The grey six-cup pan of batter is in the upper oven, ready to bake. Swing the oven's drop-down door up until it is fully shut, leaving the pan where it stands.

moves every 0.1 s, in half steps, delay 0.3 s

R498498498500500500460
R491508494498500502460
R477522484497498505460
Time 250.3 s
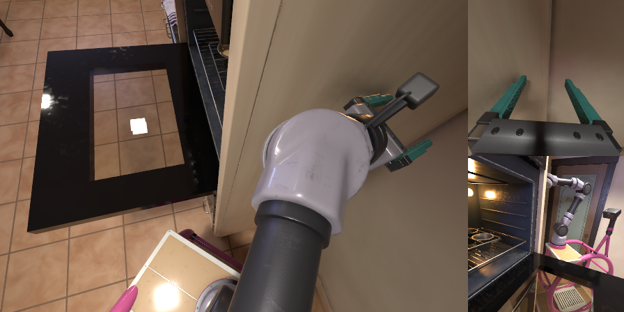C563 R578570303584530546546507411080e488551184

R461538477495496507500
R448552471492494510460
R437564469488492512460
R431572468486492515500
R425578469484490515500
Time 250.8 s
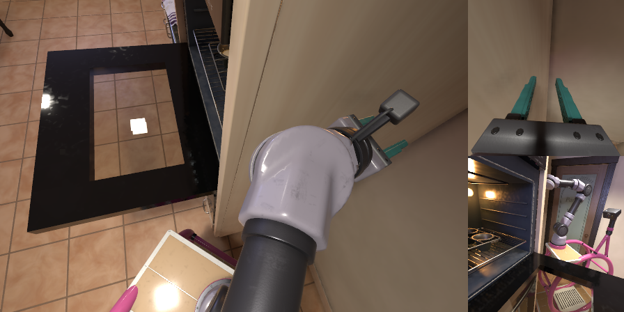C563 R573576300582534546547507412040e487553180

R419580470482490515500
R416580473481488516500
R414578475479488516500
R413578477476488515500
R409576478474488513500
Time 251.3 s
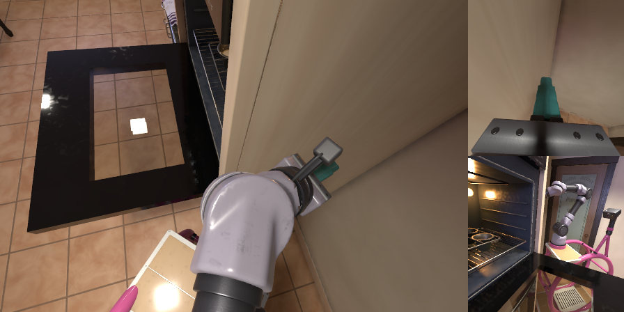C563 R554595292573549547554501416000e488559168

R407574480474488513500
R405572481474488511500
R403570483471488509500
R403566489469488508500
R404564495468490504500
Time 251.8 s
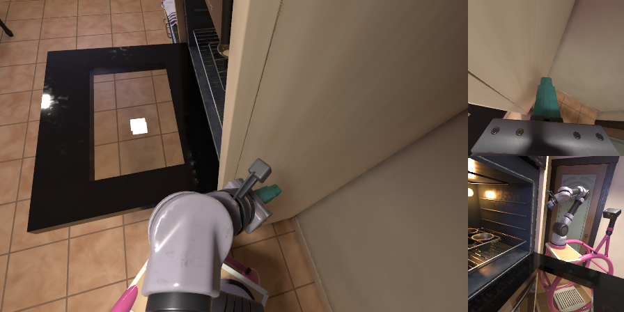C563 R529617285561568541564489424000e496560163

R403560501470490501500
R406556507471490499500
R411554512473488497500
R414550518477488496500
R418546517480488493500
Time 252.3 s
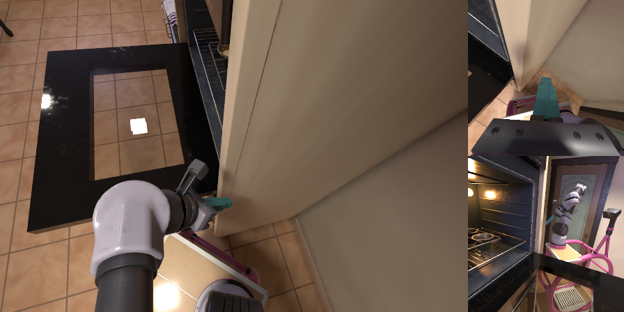C563 R505633284557578527571471435000e501550181

R421540512486488492500
R426538507490486492500
R431536502496484491500
R435536498500484488500
R437536491504484487500
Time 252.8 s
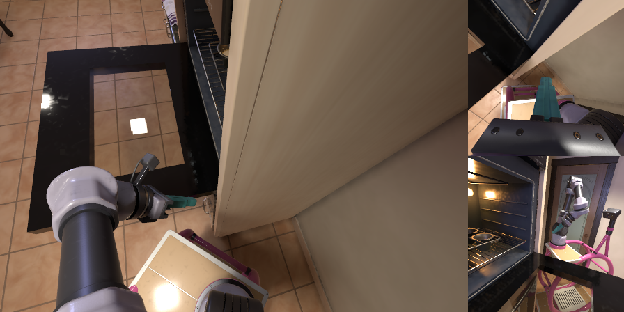C563 R485645287560577522574457449000e504543215

R439538489508482486500
R442540484512482486500
R444544482515482483500
R444550482517482483500
R442556482519482482500
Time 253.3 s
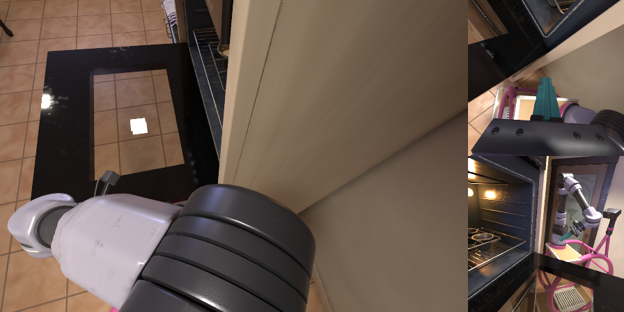C563 R470654285564569533576450458000e504546246

R444562482523482484500
R444568482525482483500e360584546
R446572483525484483500
R449574487527484483500
R450574491530482484500
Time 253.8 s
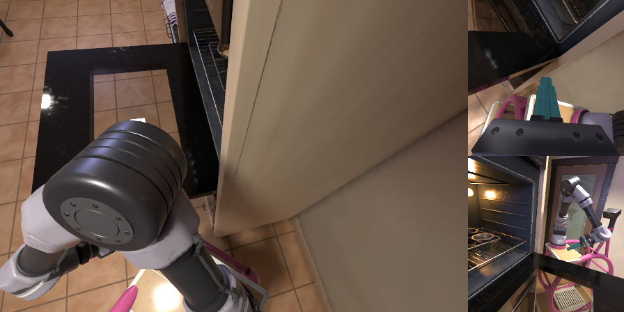C563 R456668281566551555574446460000e477561269

R451574497530482486500
R454570504530482486500e386600464
R455566512530482488500
R460558526530482488500
R460546536531482490500
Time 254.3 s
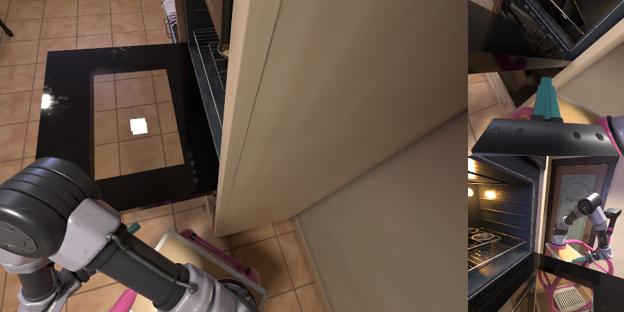C563 R442689279562522576572446457000e435591266

R464530549531484490500
R464516557529484493500
R467504563527484493500e471544475
R471496564523486494500
R480494548515490495500
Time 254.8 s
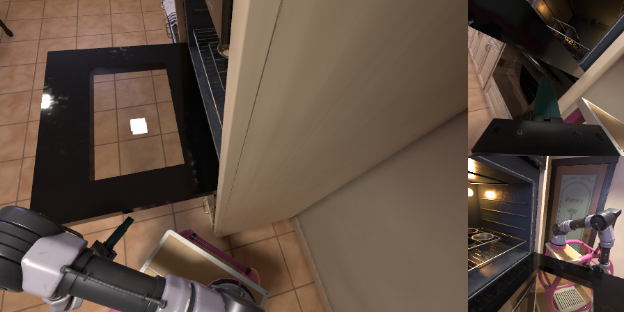C563 R431700289551494586574452453000e418611253

R492494522
hold
hold
hold
hold
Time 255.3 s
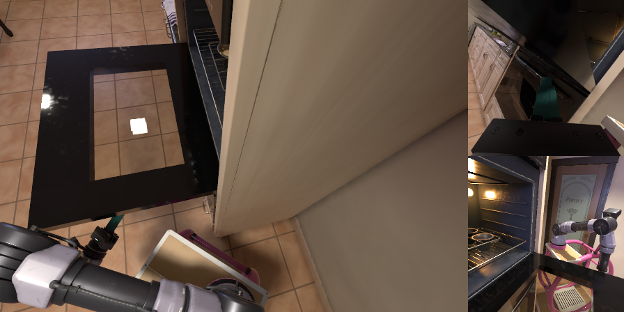C563 R427700299544482588576455453000e415616251

hold
R502498498
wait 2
R500496498
R499486496
R499474496500500502500
R499466496
R500460498498498502500
R500452498496498501500
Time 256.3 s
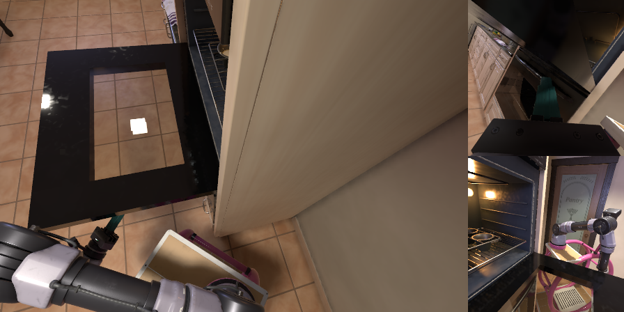C563 R427698299544483588576455453000e416613250

R500442500494498503500
R502420500496498503500e540422497
R506408501496498501500e550412493
R511400504496500501500e559406489
R515396505496500501500e569402485
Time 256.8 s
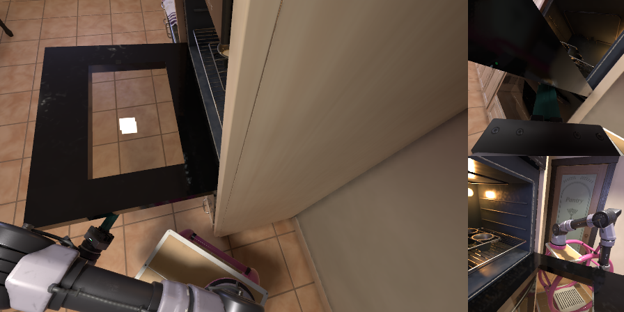C563 R426688298543488589578455456000e423599250

R521394506494500503500
R526394509494498503500
R532398510492498501500
R537402512492500501500
R543404513494500501500
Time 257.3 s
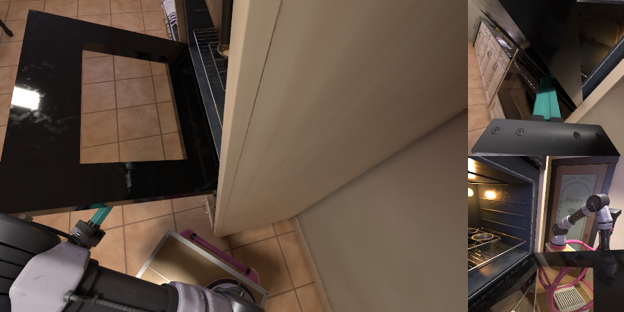C563 R431665299544496590580455460000e441575248

R548406516494500501500
R556408516494500501500
R560412518494502501500
R566416518494502501500
R570420518494502501500
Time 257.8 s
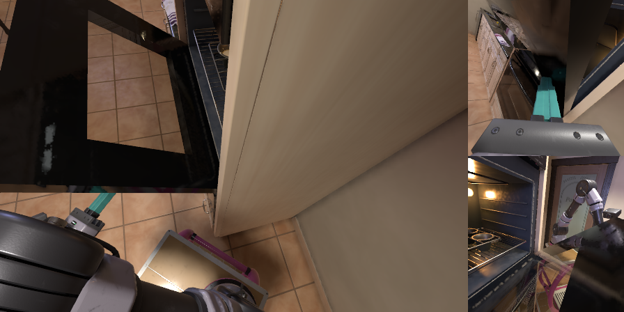C563 R442643303544506590581454464000e468555242

R577426521496504501500
R579432520498504500500
R583438521496504501500
R585444521496506503500
R581452520496506503500
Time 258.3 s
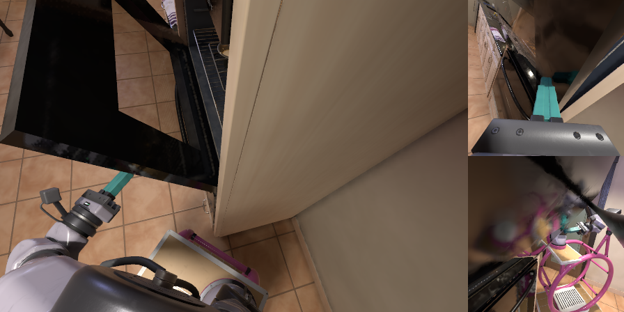C563 R459625308545515588582453466000e496544229

R570462518494504501500
R564474515494502501500
R557480512494502503500
R551484511492502503500
R545486510492502503500
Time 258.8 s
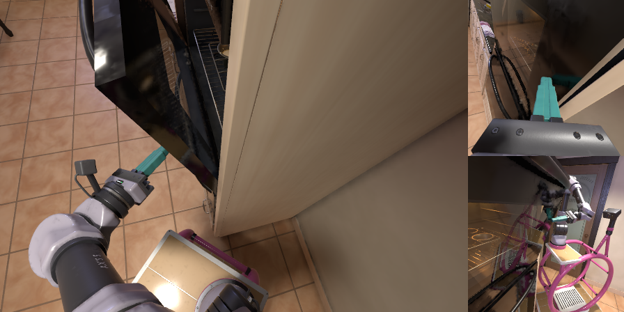C563 R479613313547522586582454467000e516542215

R541490511494502503500
R536492510494500503500
R532494508494500503500
R527496505494500503500
R517496505
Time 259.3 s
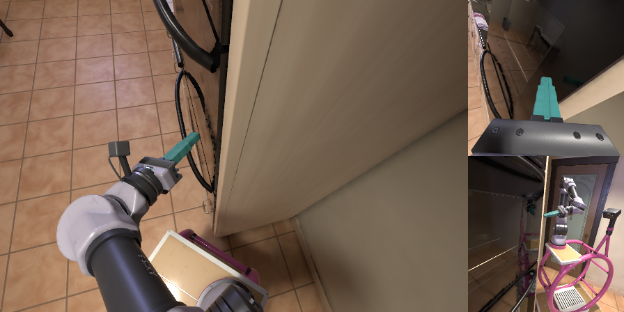C563 R491610317548528583583454468000e524544207

R511496502496500503500
R507498503
R507498503500500500500
hold
hold
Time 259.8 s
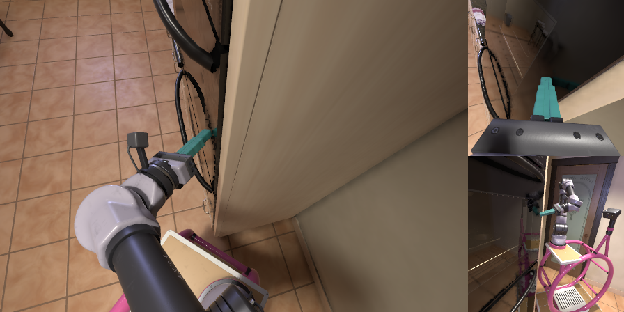C563 R496610318547532582584455470000e527544204

R481498497500500500540
R454500492500498500540
R432502486500494502540
R430502486498494502540
R432500484498494502540
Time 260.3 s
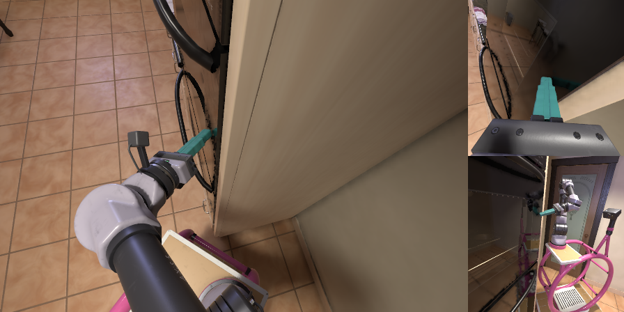C563 R495610318546533582585456471000e527544204

R434502486498494502540
R438502485499494504540
R445502488
R455500488498496502500
R466500492
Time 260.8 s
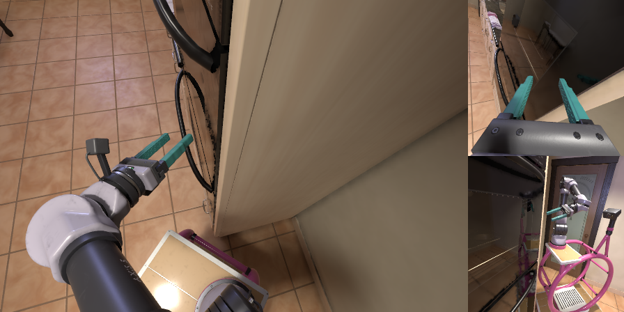C563 R477610314541535584587457476077e520543210

R481498495
hold
R498498498
hold
hold
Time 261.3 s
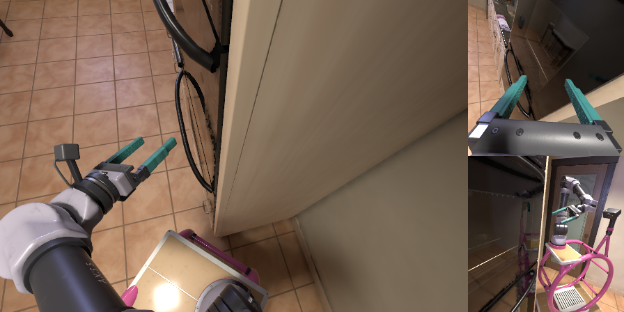C563 R468611312538536585588458478080e517543213

hold
hold
hold
hold
hold
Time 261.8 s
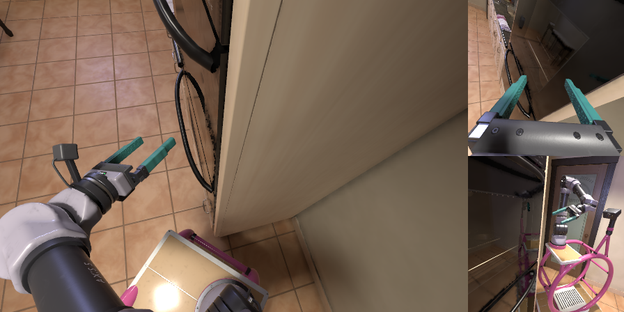C563 R468611312538536585588458478080e517543213

hold
hold
hold
hold
hold
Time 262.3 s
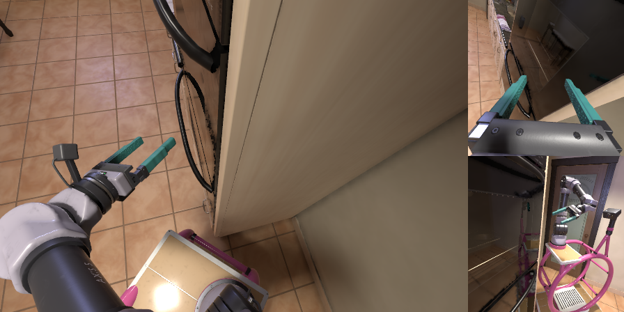C563 R468611312538536585588458478080e517543213

hold
hold
hold
hold
hold
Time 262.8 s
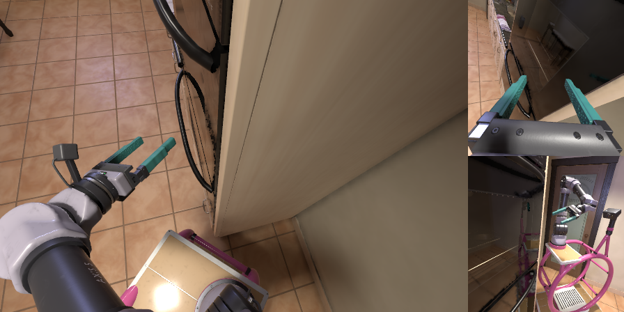C563 R468611312538536585588458478080e517543213

hold
hold
hold
hold
hold
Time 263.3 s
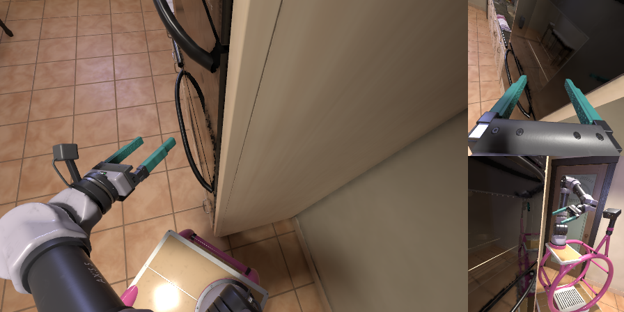C563 R468611312538536585588458478080e517543213

done
